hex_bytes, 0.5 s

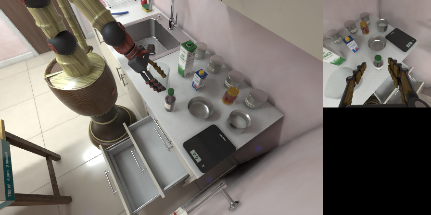R -5 544 475, 59 80 -9, -16 1 -99, 72. Camera 1680, 0 85 52, 100 1 0

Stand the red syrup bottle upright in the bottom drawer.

80A83AB108017F07FFAA8
